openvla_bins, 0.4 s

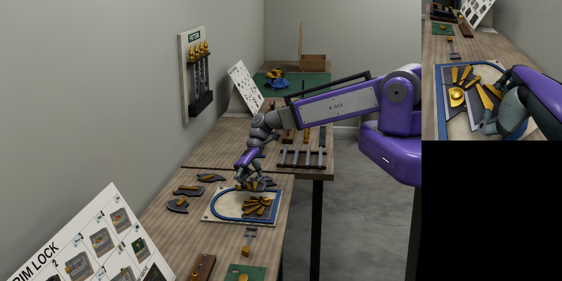R 143 157 1592, 22 97 1, -85 20 -48, 20, tips 17 20 107, 16 78 106, 7 33 70, -8 29 65, -17 31 57. Base. Camera 716, -4 -95 -32

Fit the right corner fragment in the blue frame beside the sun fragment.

150 132 141 128 120 125 14 128 128 128 128 128 128 128 128 128 128 128 128 128 128 128 128 128 128
